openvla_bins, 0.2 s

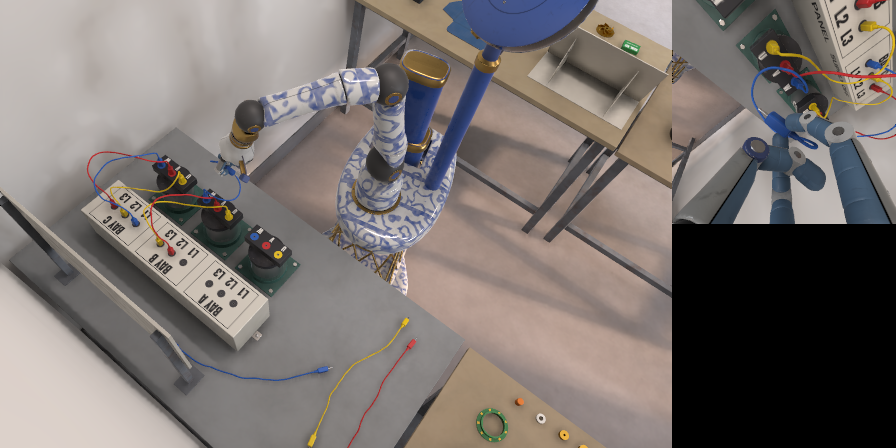R -290 -152 1389, -38 37 84, -89 -39 -23, 19, tips 0 28 100, 13 3 145, -12 2 146. Base. Camera 1488, 8 -48 -87

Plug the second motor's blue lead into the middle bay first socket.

113 113 97 133 115 150 8 128 128 128 128 128 128 128 128 128 128 128 128
